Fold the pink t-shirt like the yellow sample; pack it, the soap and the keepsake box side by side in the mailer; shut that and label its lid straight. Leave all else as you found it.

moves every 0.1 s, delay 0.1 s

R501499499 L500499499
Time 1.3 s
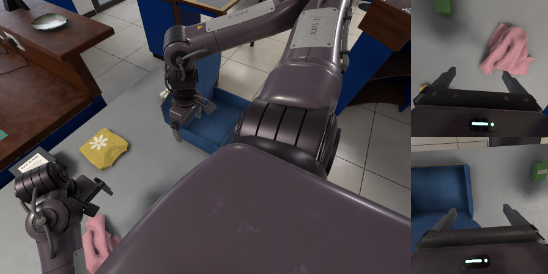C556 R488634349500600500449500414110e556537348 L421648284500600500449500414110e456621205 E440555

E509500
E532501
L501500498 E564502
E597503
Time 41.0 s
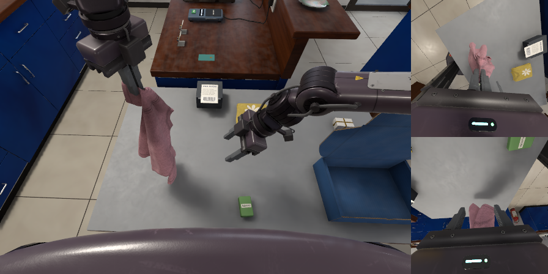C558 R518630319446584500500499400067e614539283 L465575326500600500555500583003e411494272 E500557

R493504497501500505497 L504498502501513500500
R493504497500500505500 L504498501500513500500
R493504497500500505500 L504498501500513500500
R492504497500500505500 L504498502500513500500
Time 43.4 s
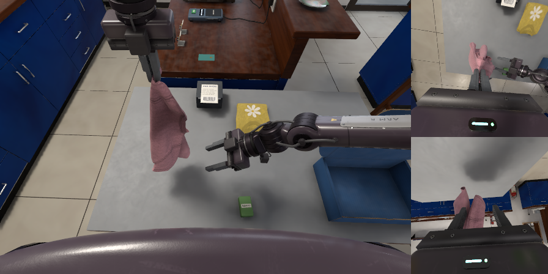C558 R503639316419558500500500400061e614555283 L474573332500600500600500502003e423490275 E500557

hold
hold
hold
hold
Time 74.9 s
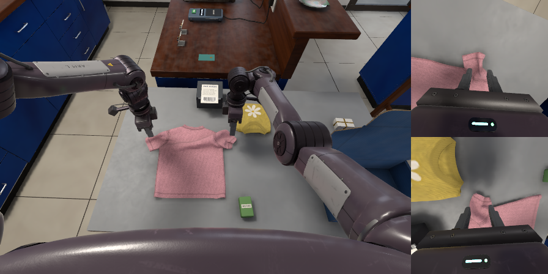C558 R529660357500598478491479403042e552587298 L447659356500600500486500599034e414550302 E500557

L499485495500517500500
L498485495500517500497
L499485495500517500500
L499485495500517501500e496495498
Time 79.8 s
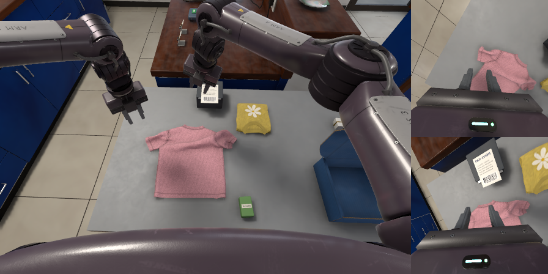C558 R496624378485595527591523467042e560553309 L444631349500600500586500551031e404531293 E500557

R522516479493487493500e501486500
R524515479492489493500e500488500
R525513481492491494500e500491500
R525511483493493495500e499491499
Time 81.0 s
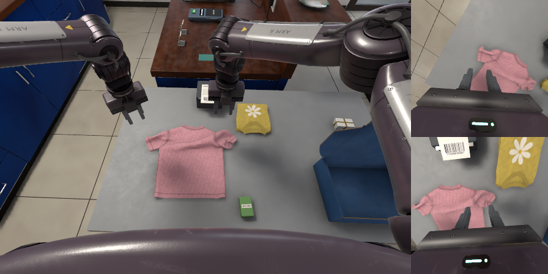C558 R519638361500600500600500495042e565541308 L444632349500600500586500551031e404532293 E500557

hold
hold
hold
R501500499
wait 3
B500504500
B500515500
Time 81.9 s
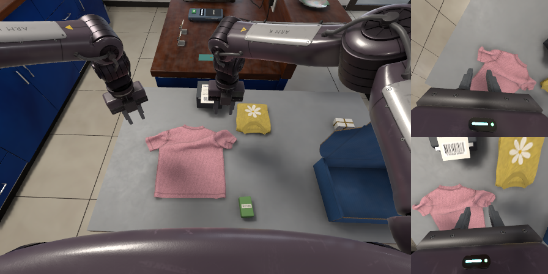C558 R519638362500600500600500495042e564541308 L444632349500600500586500551031e404532293 E500557

B500527500
B500533500
B500530500
B500519501
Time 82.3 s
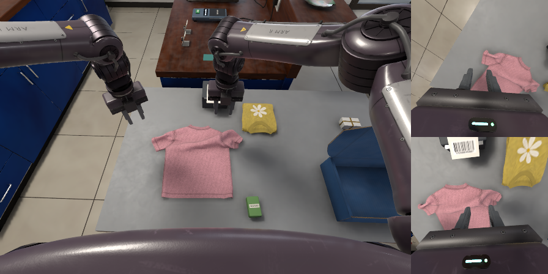C558 R518638362500600500600500495042e562541308 L443631349499600500586501551031e402532293 E500557

hold
hold
hold
hold
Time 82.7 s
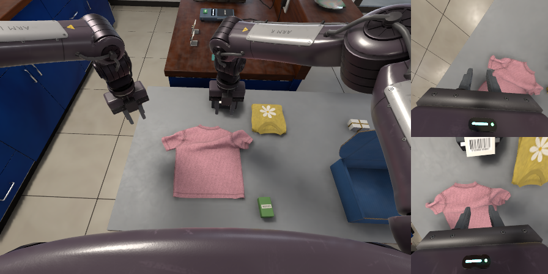C558 R520638361500600500600500495042e567541308 L445632349500600500586500551031e406531294 E500557

hold
hold
hold
hold
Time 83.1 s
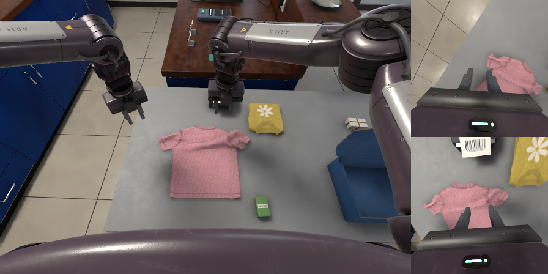C558 R519638362500600500600500495042e564541308 L444632349500600500586500551031e404532293 E500557

hold
hold
R501501498 L501501499
R499506498e495510501 L499507499e502509502
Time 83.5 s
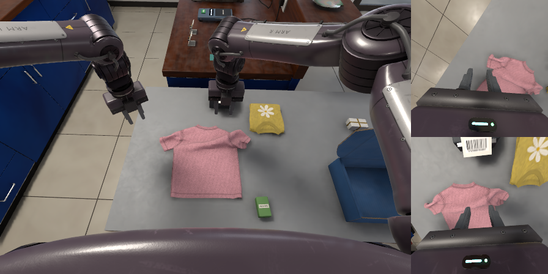C558 R519638362500600500600500495042e564541308 L444632349500600500586500551031e404532294 E500557

R499514499e495518501 L499515498e503517502
R500522499e496524500 L500521498e503523502
R501526499e496526501 L501525499e503525503
R502524498e496525501 L501524499e503524504
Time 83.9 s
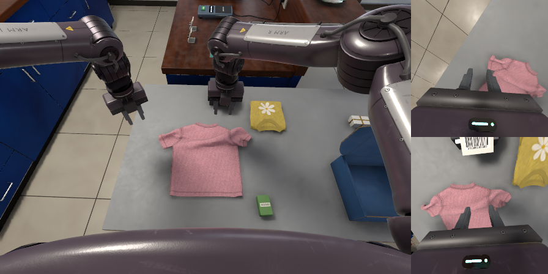C558 R518638362500600500600500495042e564543308 L444632349500600500586500551031e404533294 E500557

R502517498e496520500 L501517499e503519503
R501516498e496519500 L501516498e503518502
R501518498e496521500 L501517498e503520502
R501519498e496523500 L501519499e503522503
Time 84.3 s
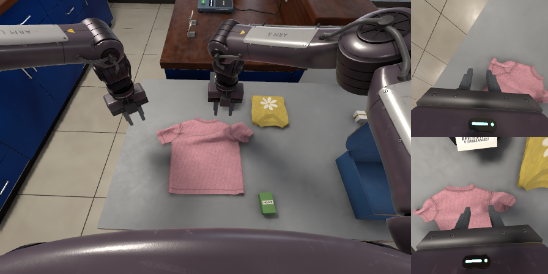C558 R519640362500600500600500495042e564543308 L443634349500600500586500551031e404534294 E500557

R501517499e496521500 L501517499e503520503
R501515499e496519500 L501515499e503518502
R501510498e497515500 L500509499e502515501
R501503498 Le502508501
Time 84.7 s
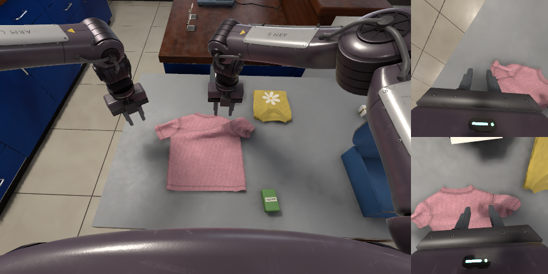C558 R518639362500600500600500495042e564542308 L444633349500600500586500551031e404532294 E500557

hold
hold
hold
hold
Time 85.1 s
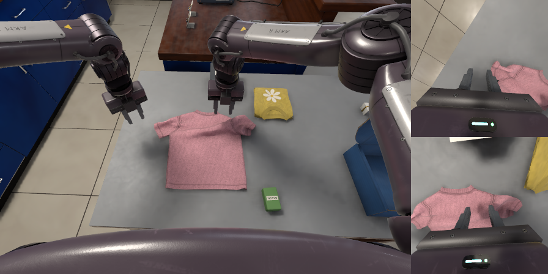C558 R518638362500600500600500495042e564541308 L443631349500600500586500551031e403532294 E500557

R501504500500499500500 L501500499
R501509501
R501514502500498500500
R501518502500498500500
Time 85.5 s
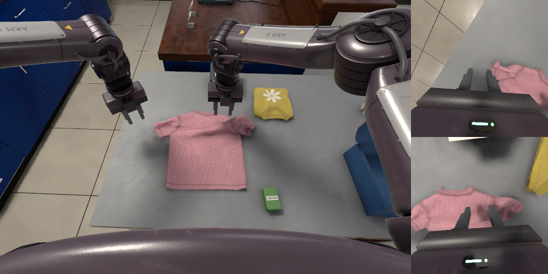C558 R518640362500600500600500497042e563543308 L443632349500600500586500551031e403532294 E500557

R501519502501498500500
R501519501501498501500
R501515500
R501511499
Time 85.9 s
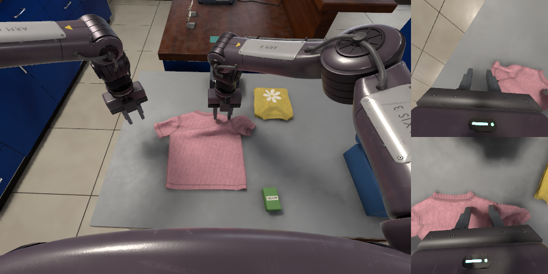C558 R519649364500600500600500500042e561548309 L443632349500600500586500551031e403532293 E500557

R501505499
hold
hold
R502499501
R502499503
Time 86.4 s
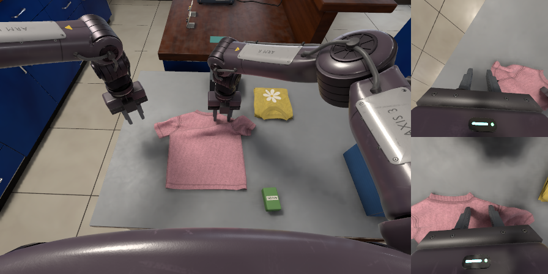C558 R518651364500600500600500500042e560550309 L443632349500600500586500551031e403532294 E500557

R502500504
R501500504
R501499504
R502499503
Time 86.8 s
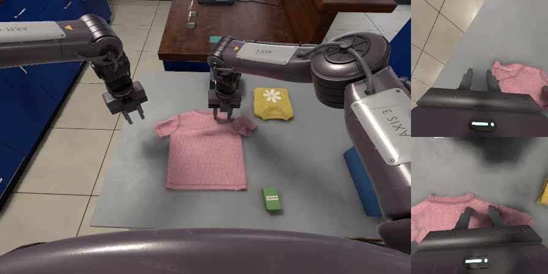C558 R519651366500600500600500500042e558550309 L443632349500600500586500551031e403532294 E500557

hold
hold
hold
hold
R502500501
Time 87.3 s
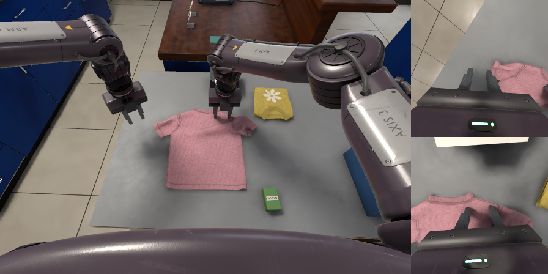C558 R519651367500600500600500500042e557551309 L443632349500600500586500551031e403532294 E500557

R502500502
R502500502
R502499502
hold
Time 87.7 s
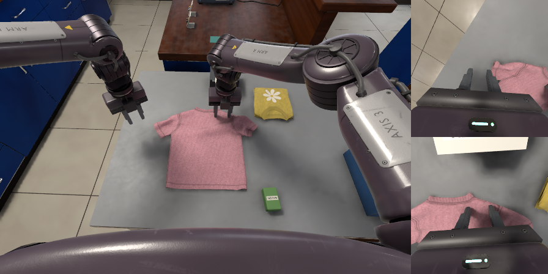C558 R519651369500600500600500500042e555551309 L443632349500600500586500551031e403532294 E500557

hold
R502500498
hold
R501498498500500500497
R501493497500500500508 L503499499
R500485496500500500504 L506499499
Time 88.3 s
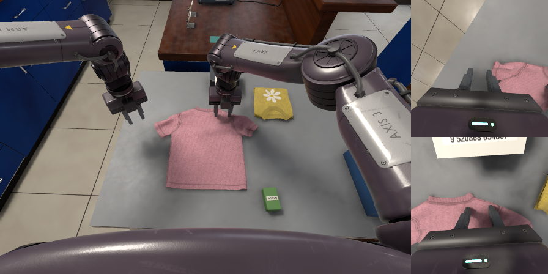C558 R519651369500600500600500500042e555551309 L443632349500600500586500551031e403532294 E500557

R499477494 L508499499
R497473489 L509499500
R490477479 L509500500500501500500
R484483470500500500490 L508500499500502500500
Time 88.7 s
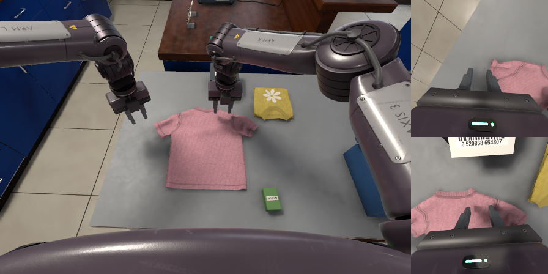C558 R519644368500600500600500500042e559545309 L446632349500600500586500552031e405532295 E500557

R480489464 L506501499500503500500
R477492460 L505501499500503500500
R477494459e500494499 L505501499500503500500
R477494460 L506501499
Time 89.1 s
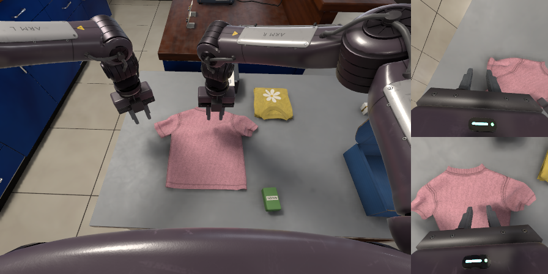C558 R509637352500600501600500500032e564541308 L449632350500600500588500548031e407532296 E500557

R477494460 L506501500501502500500
R477494459e492495500 L506501500500503500500
R477494459e487494500 L506501499500503500500
R476494460e483490499 L505501499500503500500
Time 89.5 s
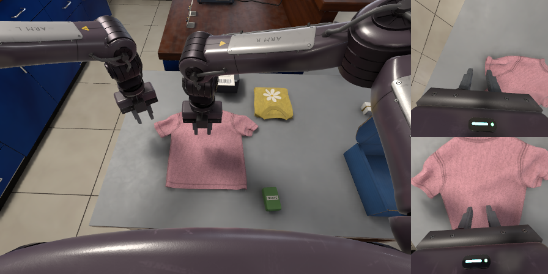C558 R499634335500600501600500500032e563538308 L451633350500600500589500545031e408532297 E500557

R476495460e480490498 L505502499500503500500
R476498461 L506503499500502500500
R475504463 L508505499
R474510466 L509507500500501500500
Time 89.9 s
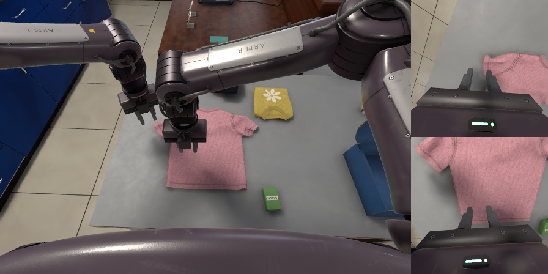C558 R489632320500600501600500500032e555534307 L453634350500600500591500541031e410533298 E500557

R475512470 L509508500
R478511474 L508507499
R484508480 L506505499
R489505486 L504503499
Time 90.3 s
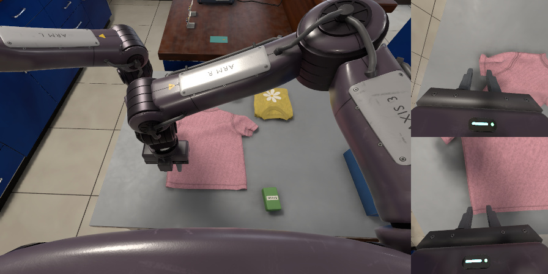C558 R476637305500600500600500500032e544539307 L457638350500600499592500540031e413535300 E500557

R495503493 L503501499
hold
hold
hold
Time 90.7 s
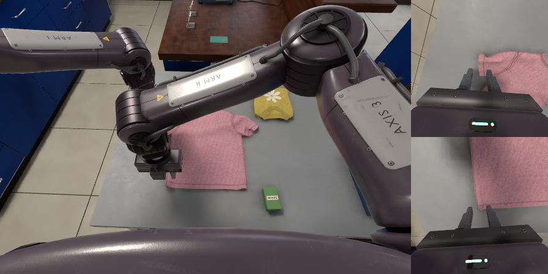C558 R473639301500600500600500500032e541541306 L458639350500600499592500540031e414536301 E500557

hold
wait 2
R501499500 L500499499
hold
hold
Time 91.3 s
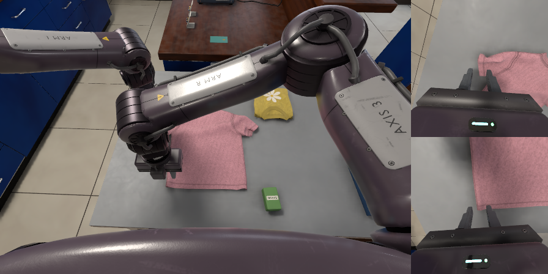C558 R473639302500600500600500500032e541541306 L458639350500600499592500540031e413536301 E500557

hold
R501503498 L501502499501499500500
R501508498 L502507500501497500500
R501513498 L503513501500496500500
R501516498 L504516501500496500500
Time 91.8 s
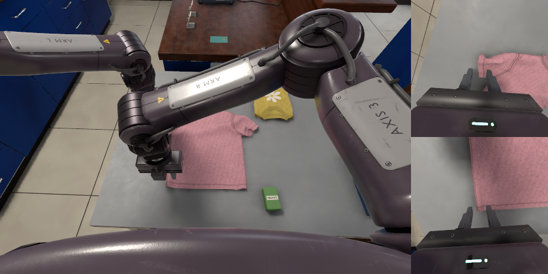C558 R473642302500600500600500500032e541542307 L458641351500600500590500543031e413537301 E500557

R501517498 L503517501500497500500
R501517498 L502516501500497500500
R501513498 L502513500
R501509498 L501509499
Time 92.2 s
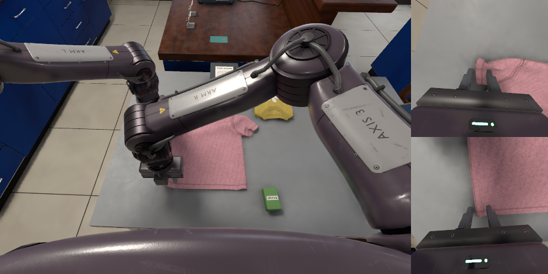C558 R473649301500600500600500500032e539546306 L459649352500600500588500547031e416542303 E500557

R501505499 L501504498e505500502
L501501498e505499502
hold
hold
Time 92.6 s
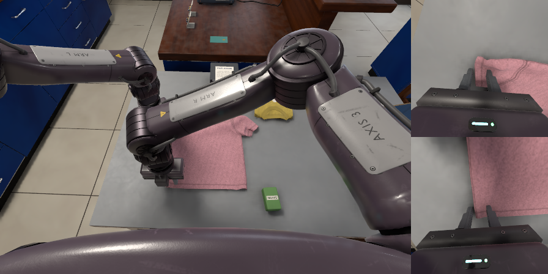C558 R473651301500600500600500500031e539548306 L459651352500600500588500547031e417542303 E500557

hold
hold
hold
L501500500
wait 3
R501500499500500500494 L501500499500500501494
hold
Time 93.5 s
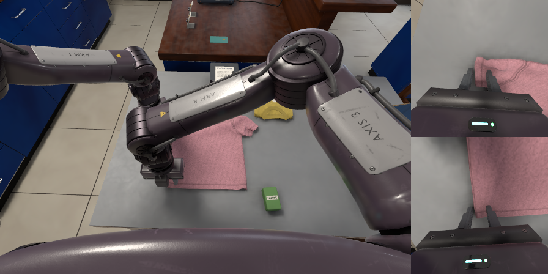C558 R473651301500600500600500500032e539548307 L459651352500600500588500547031e417543303 E500557

hold
hold
hold
hold
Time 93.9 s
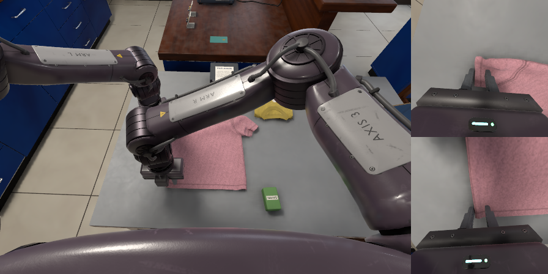C558 R473651301500600500600500500026e539548306 L459651352500600500588500547025e417543304 E500557

R501500499500500500493 L500500499500500500493
hold
hold
hold
R501500499500500501493 L500500498500500500493
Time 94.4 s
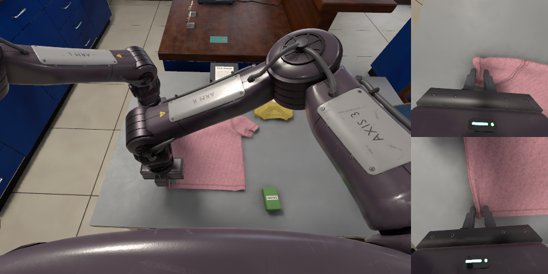C558 R473651301500600500600500500019e538548306 L459651352500600500588500547018e417543303 E500557

hold
hold
hold
R500500499500500500496 L501500499500500501496
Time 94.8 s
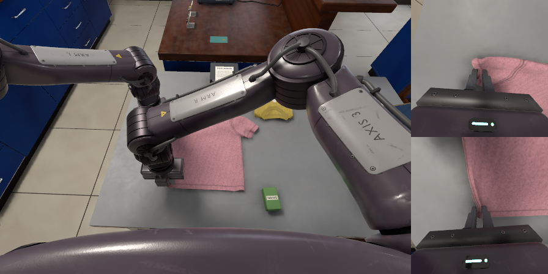C558 R473651301500600500600500500012e539548307 L459651352500600500588500547012e417542303 E500557

hold
R501500499 L500500499500500500500
hold
R501500499500500500495 L501500499500500500495
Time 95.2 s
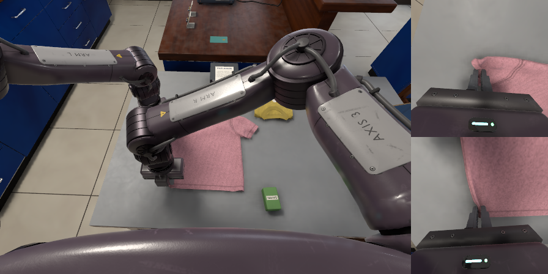C558 R473651301500600500600500500007e539548307 L459651352500600500588500547006e417542303 E500557

hold
hold
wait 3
R501498500 L501496499
R502497500 L502492499500501500500
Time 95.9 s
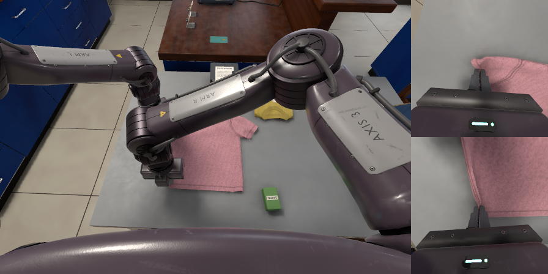C558 R473651301500600500600500500003e539548306 L459651352500600500588500547003e417542303 E500557

R502494499 L504486499500502500500
R502492498 L506482498500503500500
R503491498 L508480498500504500500
R504491499 L511479498500506500500
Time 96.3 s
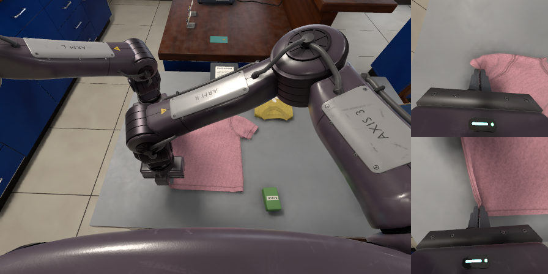C558 R474648301500600500600500500003e540547306 L461645352500600500590500544003e417540303 E500557

R505492499500501500500 L513480498500508501500
R506493499 L515482499500508501500
R506494499 L516486498500508500500
R506495499 L515488498500509500500
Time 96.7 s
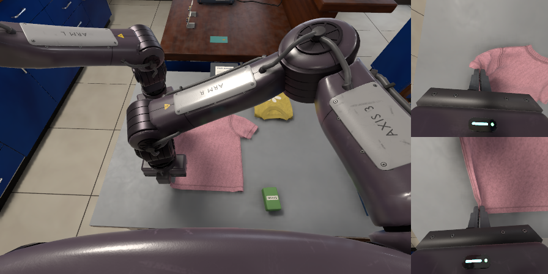C558 R476645301500600500600500499003e542545307 L466637351500600500594500534003e419535303 E500557

R506495498 L515490498500509500500
R506496498 L515491499500509500500
R506497499500501500500e503494500 L515492499500509500500
R505497499e503494500 L515493498500509500500
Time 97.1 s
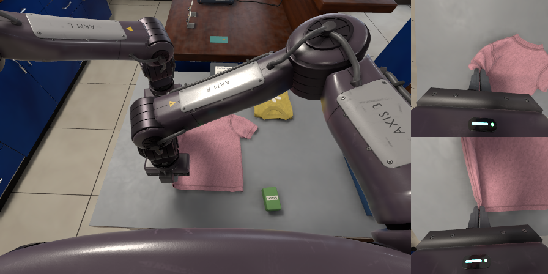C558 R478644301500600500600500499003e544544307 L472633351500600500598500522003e423532304 E500557

R505497499e505499501 L514495498500509500500
R506498499 L514496498500509500500
R506499499 L515497498500508500500
R506499499 L516497498500508500500
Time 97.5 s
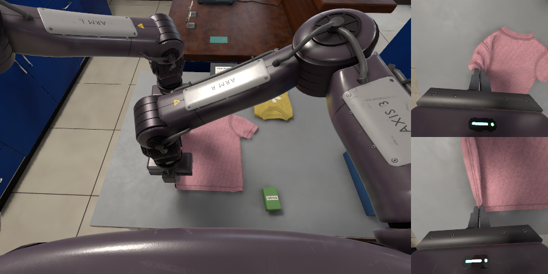C558 R480643301500600500600500498003e546542308 L478631351500600500600500508003e428531305 E500557

R506498499500501500500 L515497498500509500500
R505498498 L515498498500509500500
R505499498 L515499498501509500500
R506500499 L514500499501509500500
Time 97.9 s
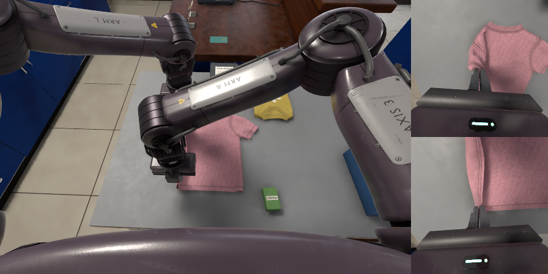C558 R482643300500600500600500497003e548542308 L484630350500600500600500495003e433530306 E500557

R506500499 L515501499500509500500
R505500499 L515502498500509500500
R505500499501501500500 L514502498500509500500
R505501499 L514503498500508500500
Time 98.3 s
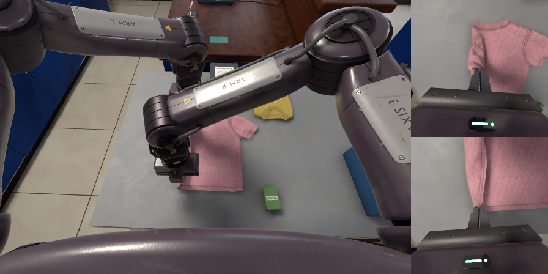C558 R484643300500600500600500497003e550542308 L491631350500600500598500480003e438530306 E500557

R505501499 L514505498500508500500e516501501
R506502498 L514506498500509500500
R506502498 L515506498500509500500
R505502499 L515507498500509500500
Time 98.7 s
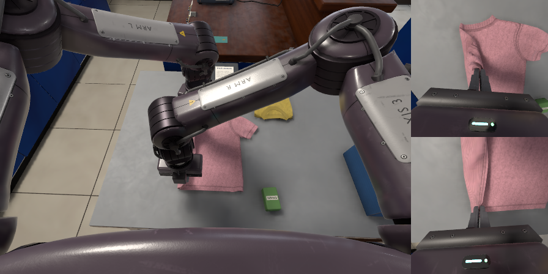C558 R486643300500600500600500496003e552542308 L497633350500600500595500469003e444530307 E500557

R505503499500501500500 L514510498500509499500
R505504499 L514512499501508499500
R505505499 L513515499501508500500
R504506499 L512517498500508500500
